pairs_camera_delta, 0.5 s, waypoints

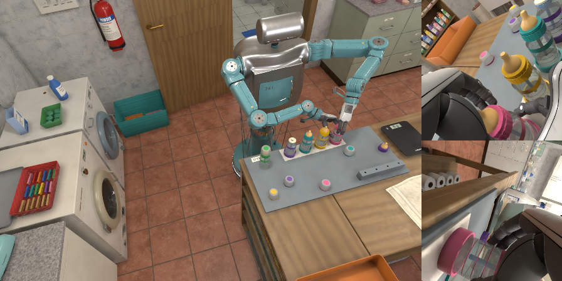R 684 -38 1425, 40 90 -18, 91 -36 21, 45, tips 15 16 124, 21 77 126, 4 76 126. L 677 -70 1380, 9 63 77, 34 -75 57, 55, tips 16 -12 124, 21 -82 125, 4 -81 125. Base. Camera 2063, -9 -64 -76

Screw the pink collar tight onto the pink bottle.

R: position x=+0 y=+0 z=+0 grip=-15 thumb thumb_x=+2 thumb_y=+22 thumb_z=-4 index index_x=-1 index_y=-14 index_z=-2 middle middle_x=+0 middle_y=-7 middle_z=-2 | L: position x=+1 y=+3 z=-2 rotation rx=-5.3 ry=-34.7 rz=-41.9 grip=+1 thumb thumb_x=+0 thumb_y=+0 thumb_z=+0 index index_x=+0 index_y=+0 index_z=+0 middle middle_x=+0 middle_y=+0 middle_z=+0 | base forward=+0 left=+0 turn_left=+0.0
